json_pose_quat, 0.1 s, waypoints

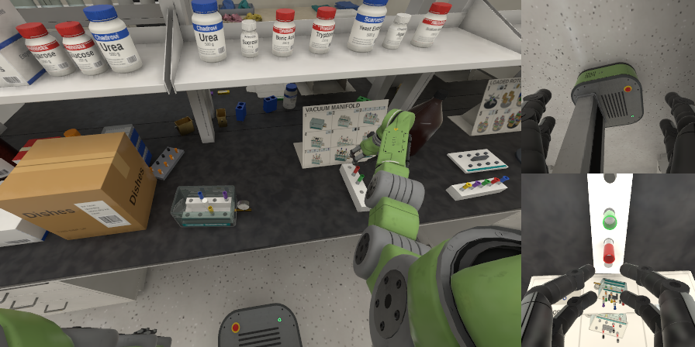R 634 -527 1037, 25 -1 -97, 1 100 0, 28, tips 18 -22 147, 18 22 147, -18 22 146, -18 -22 147. L 98 435 694, -7 -28 -96, 97 -26 0, 126, tips 18 74 147, 18 -74 147, -18 -74 147, -18 74 147. Base. Head -8 51. Camera 108 -11 1685, 62 -9 -78, -14 -99 0
{"right": {"position": [0.634, -0.527, 1.037], "rotation": [0.128, 0.004, 0.992, -0.002], "gripper": 0.028, "thumb": [0.018, -0.022, 0.147], "index": [0.018, 0.022, 0.147], "middle": [-0.018, 0.022, 0.146], "ring": [-0.018, -0.022, 0.147]}, "left": {"position": [0.098, 0.435, 0.694], "rotation": [0.091, 0.784, 0.602, -0.117], "gripper": 0.126, "thumb": [0.018, 0.074, 0.147], "index": [0.018, -0.074, 0.147], "middle": [-0.018, -0.074, 0.147], "ring": [-0.018, 0.074, 0.147]}, "base": [0.000, 0.000, 0.000], "head": [-0.141, 0.898]}

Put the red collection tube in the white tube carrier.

{"right": {"position": [0.635, -0.527, 1.036]}, "left": {"position": [0.098, 0.436, 0.694], "rotation": [0.091, 0.783, 0.603, -0.120]}, "base": [-0.001, 0.000, -0.001]}
